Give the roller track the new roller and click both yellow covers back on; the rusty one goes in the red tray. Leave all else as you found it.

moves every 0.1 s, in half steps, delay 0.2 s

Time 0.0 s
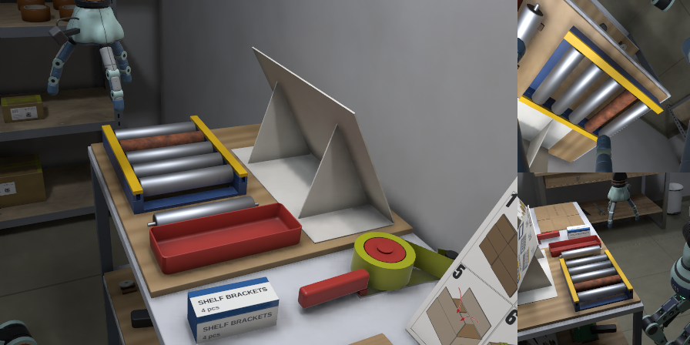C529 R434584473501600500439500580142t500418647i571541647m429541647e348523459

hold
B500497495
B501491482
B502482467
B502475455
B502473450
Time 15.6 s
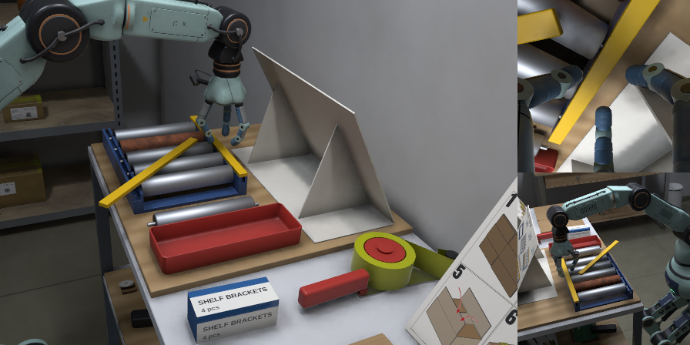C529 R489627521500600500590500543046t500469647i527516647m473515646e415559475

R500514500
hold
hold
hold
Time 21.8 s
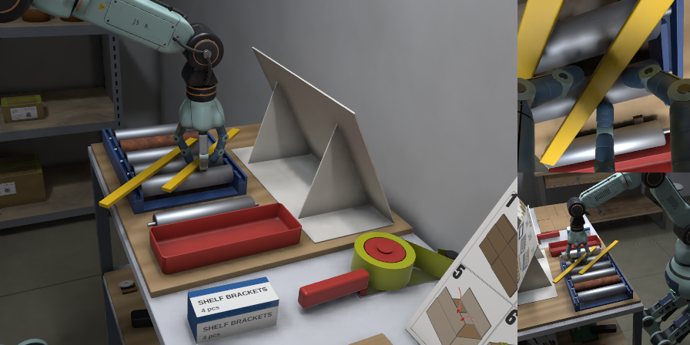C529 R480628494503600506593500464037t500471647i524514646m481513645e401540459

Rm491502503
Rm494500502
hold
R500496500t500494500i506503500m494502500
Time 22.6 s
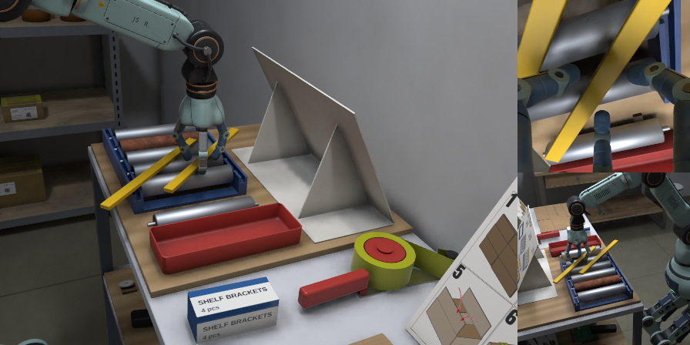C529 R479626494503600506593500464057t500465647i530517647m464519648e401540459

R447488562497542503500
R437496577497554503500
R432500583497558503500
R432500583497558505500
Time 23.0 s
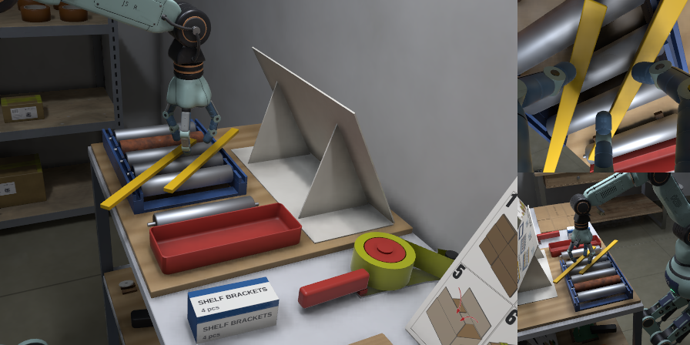C529 R471621505503600504581500442059t500463647i532519647m467519647e396537461

R442500572499552504500
R451504561499544504500
R468516537499528502500
R486526518500514502500
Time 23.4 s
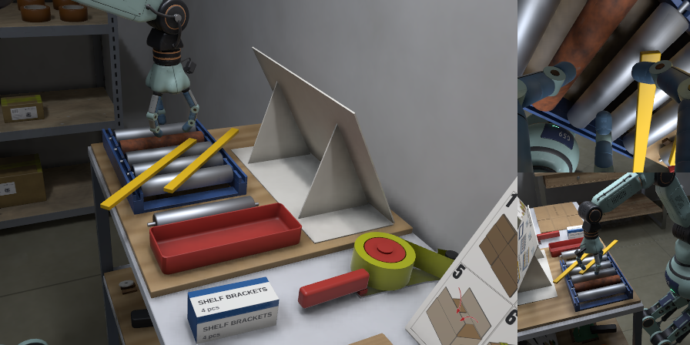C529 R457621522502600501551500414059t500463647i532519647m467519647e392537466

R495518505
hold
hold
R502516500
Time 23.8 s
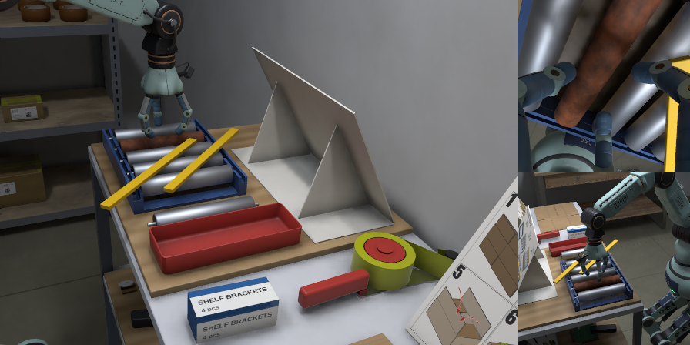C529 R453625526500600501542500409059t500463647i532519647m467519647e392538469

R504534499
R502540500
R500538500
R500530500
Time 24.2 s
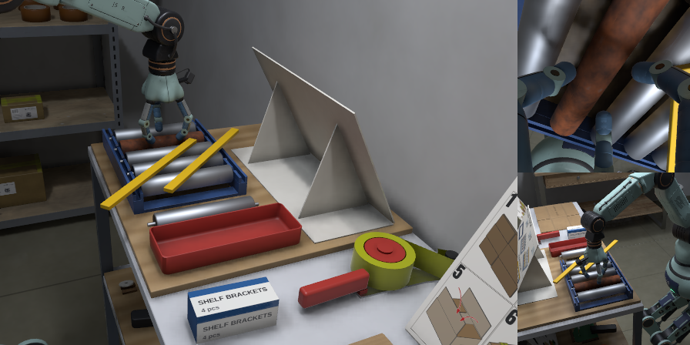C529 R454631526500600501542501409059t500463647i532519647m467519647e394539470

R500524500
R500514500
hold
hold
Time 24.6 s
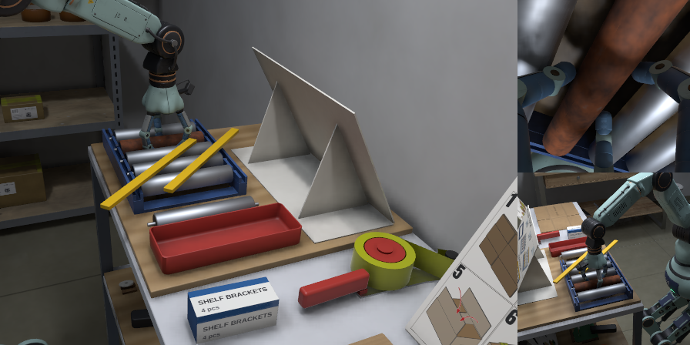C529 R454636526500600501542501409059t500463647i532519647m467519647e395540471

Rt500507500i495497500m505497500
Rt500511500i490494500m510494500
Rt500502499i498499499m501499499
Rt500506497i494496497m506496497
Rt500513495i488491494m512492495
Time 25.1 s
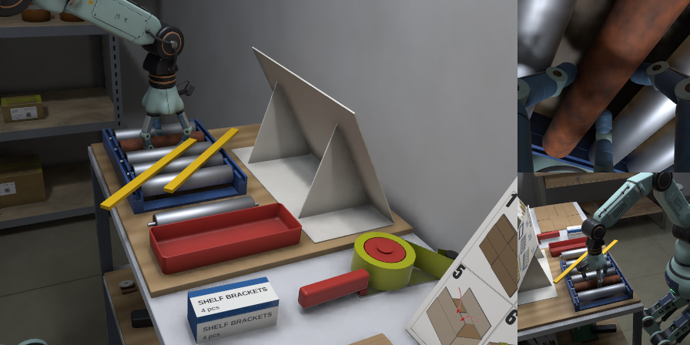C529 R454636526500600501542501409052t500465648i529517647m471517647e395540471

Rt500517494i483489492m517489493
Rt500517494i486490494m514490494
Rt500520494i487489494m513489494
hold
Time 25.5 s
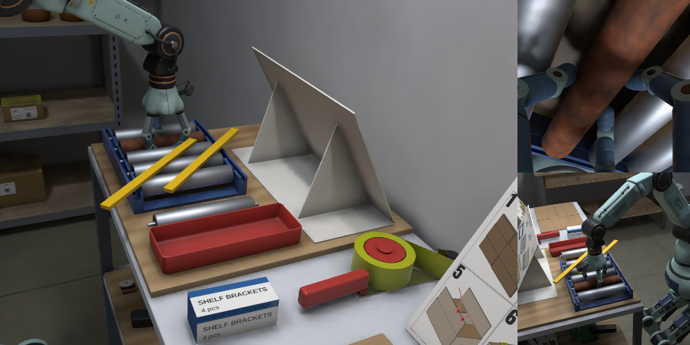C529 R454636526500600501542501409042t500465646i521516644m478516644e395540471

hold
hold
hold
hold
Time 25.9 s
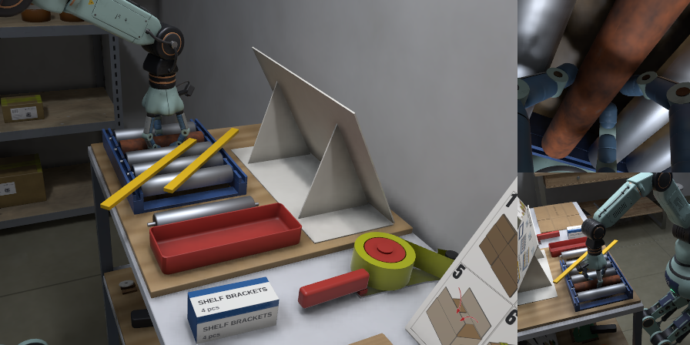C529 R454636526500600501542500409037t500465647i516515643m484515643e395540471

R500496500
hold
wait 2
R500486500
R500472500
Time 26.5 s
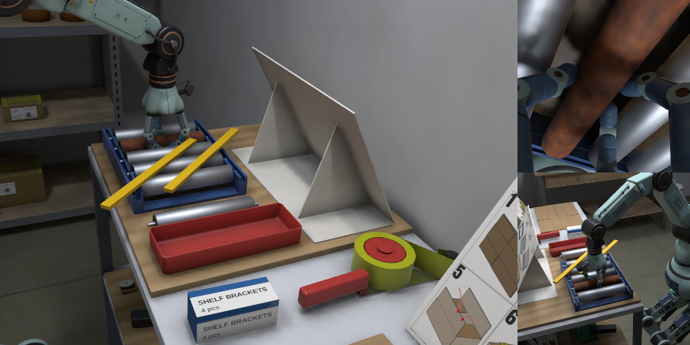C529 R454636526500600501542500409037t500466647i516515643m484515643e395540471

R500462500
R500458500
R500462500
R500470500
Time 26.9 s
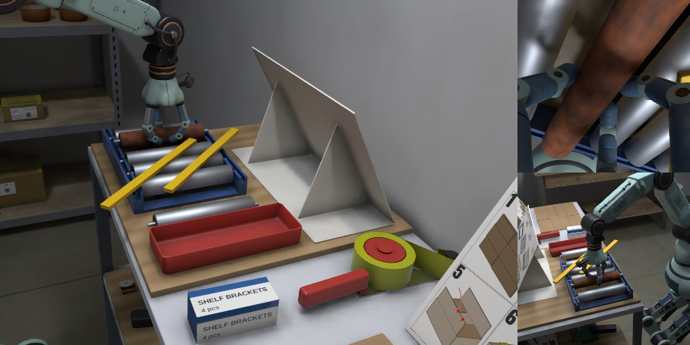C529 R454629526500600501542501409036t500466647i516515643m484515643e393539469

R500484500
hold
R500498500
hold
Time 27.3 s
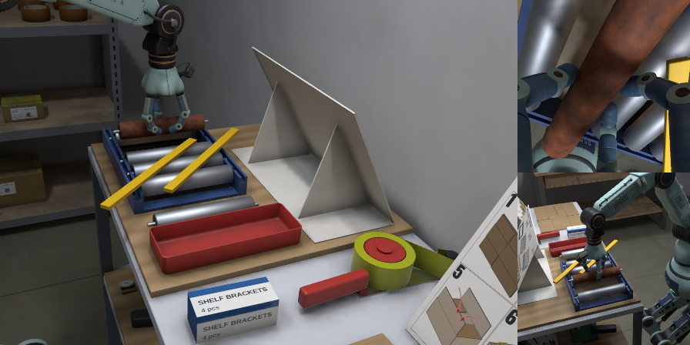C529 R454625526500600501542500409036t500466647i516515643m484515643e392538469

hold
hold
hold
R500500500
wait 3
R501480496
R504464491
R514468472
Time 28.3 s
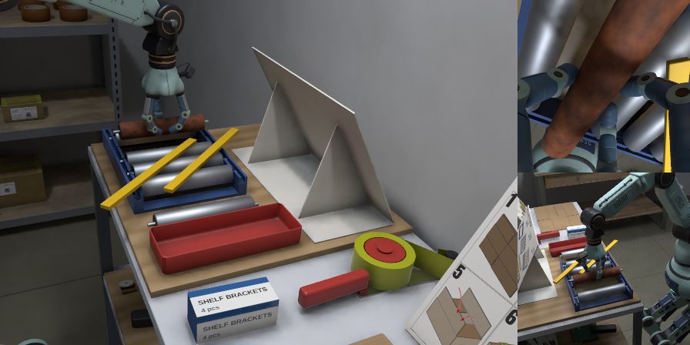C529 R454625526500600501542500409036t500466647i516515643m484515643e392538468

R525480453
R537492431
R543498415
R545500408
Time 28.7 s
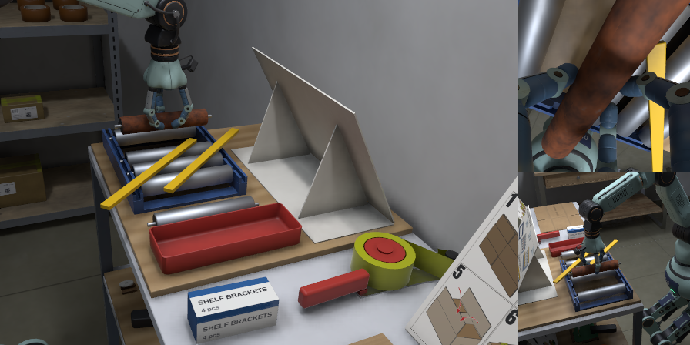C529 R458619518500600501542501409036t500466647i516515643m484515643e392536464

R547500408
R548500410
R548500410
R547500408498500499500
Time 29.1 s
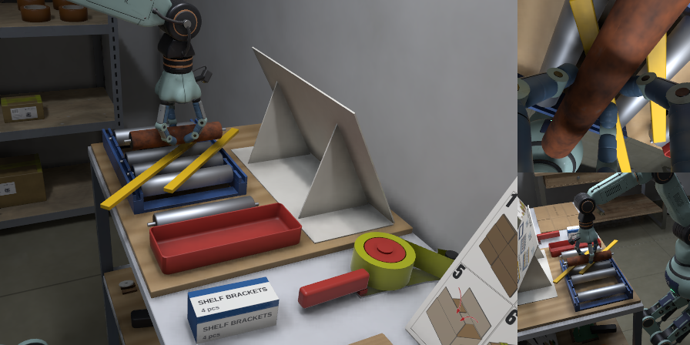C529 R468619498500600501542501409036t500466647i516515643m484515643e394535458

R548502410
R548500410
R547500408
R546500410
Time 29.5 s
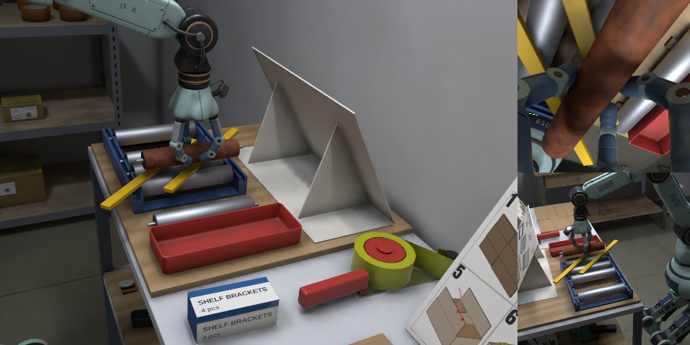C529 R477620480500600500543500410036t500466647i516515643m484515643e397536455

R546500410
R548500410
R548502410
R539506424
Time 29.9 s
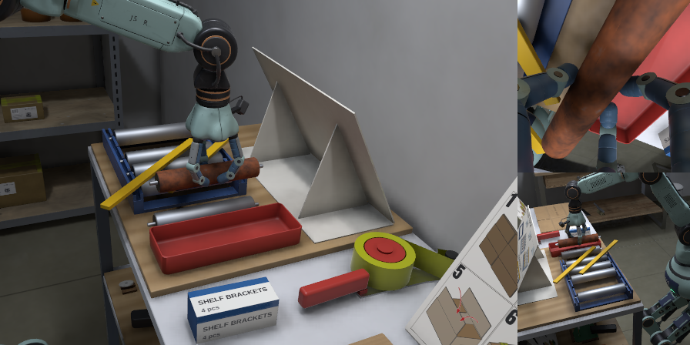C529 R489620457500600500543500410036t500466647i516515643m484515643e405540448

R529512443
R517522467
R507528486
R501520496
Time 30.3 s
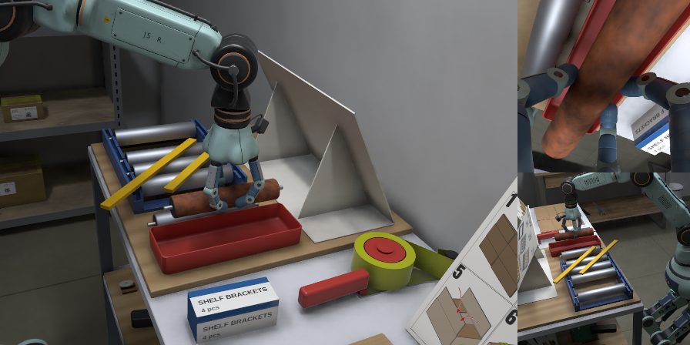C529 R497622442500600500543500409036t500466647i516515643m484515643e411545443

R500506500
hold
hold
R500514500
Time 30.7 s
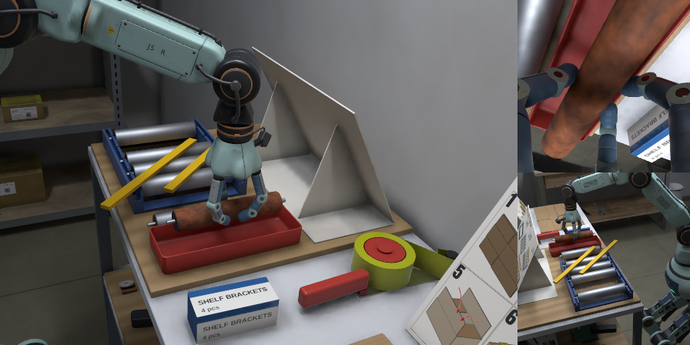C529 R498626441501600500543500410036t500466647i516515643m484515643e412545443

R502530500
R502540500
R500542500
R498536499
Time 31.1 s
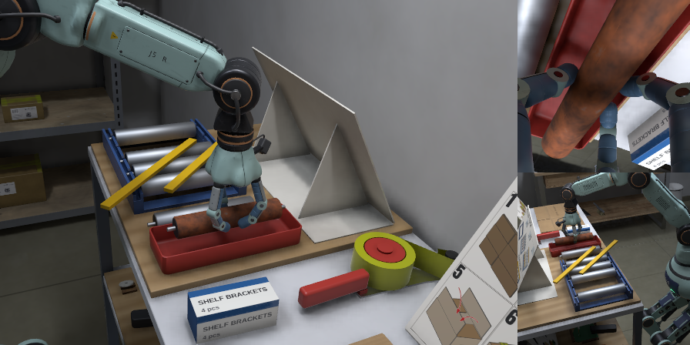C529 R498631441501600500543500410036t500466647i516515643m484515643e413546443

R498526500
R500518500
R500512500
R500506500
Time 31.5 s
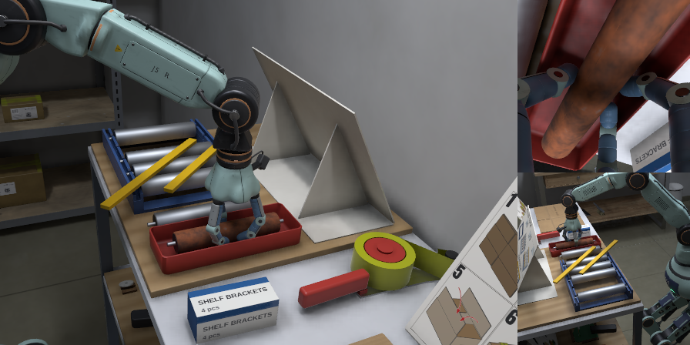C529 R498638441501600500543500410036t500466647i516515643m484515643e415548443

hold
hold
R500498500
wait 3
R500500500t500512497i495494498m504494498
R500502500t500502500i499499500m501499500
Rt500498500i501501500m499501500
Rt500496500i504501500m497501500
Rt500494499i511504501m490504501
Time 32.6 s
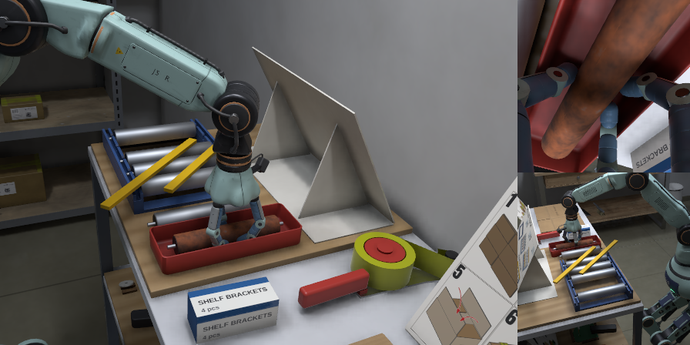C529 R498639441501600500543500410039t500464647i516517643m484516643e415548443

Rt500494500i516505503m485505503
Rt500494499i518505503m482505503
Rt500493500i517505503m483505503
Rt500492500i514505502m486505502
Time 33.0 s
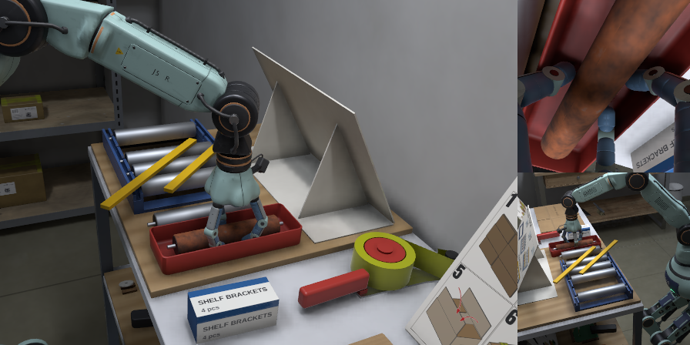C529 R498639441501600500543500410054t500462646i529517645m471517645e415548443

Rt500491501i510505501m490505501
R500500502t500495501i504505501m496505501
R499500502t500502500i493500499m507500499
R499498502t500509498i483495496m517495496
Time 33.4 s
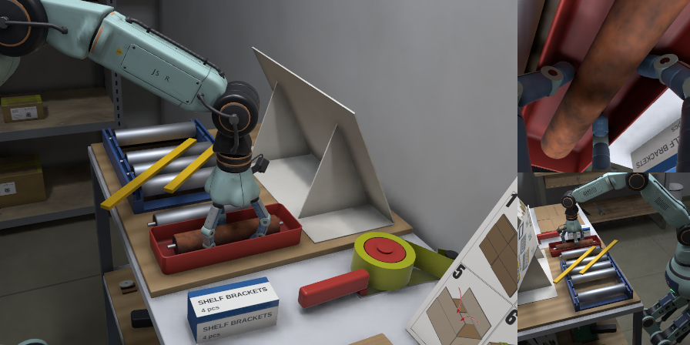C529 R498639441501600500543500410068t500461646i540518647m460518647e415548443

R500496502t500514496i476490493m524490493
R500496500t500511497i484492495m516492495
Rt500506500i500497501m500497501
Rt500500501i510502503m490502503
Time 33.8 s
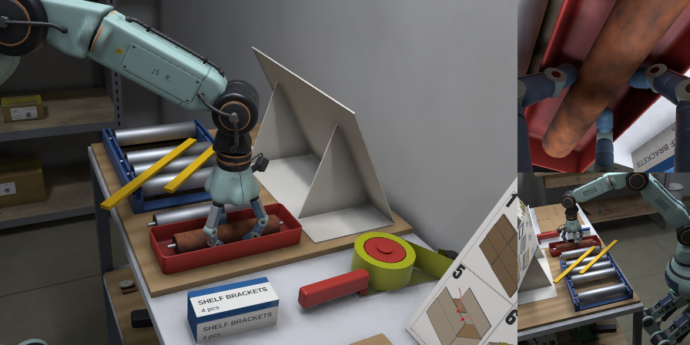C529 R498639441501600500543500410044t500465645i522516643m478516644e415548444

hold
hold
R500480500
R500458500i501500500m499500500
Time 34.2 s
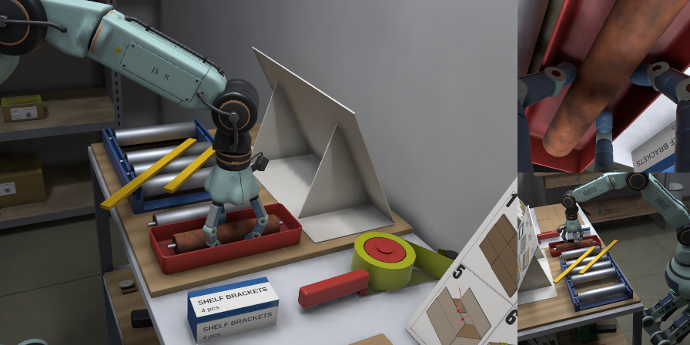C529 R498639441501600500543500410055t500464647i530518646m470518646e415548444

R499438502t500500499
R497428505t500499500i500501500m500501500
R489442515t500498500
R479462530i501501500m499501500
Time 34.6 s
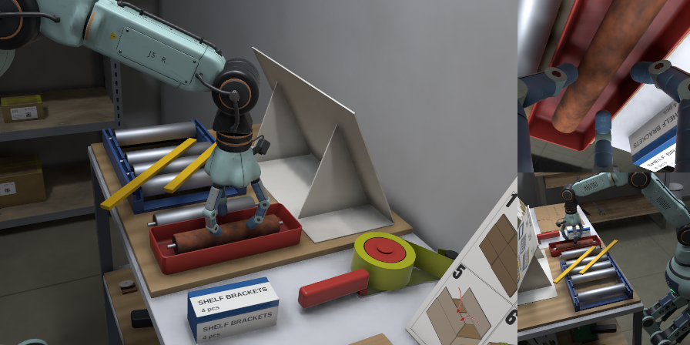C529 R497626442501600500543499410057t500464646i532518646m468518646e412545444

R463482552
R454496565
R458510556
R469520541
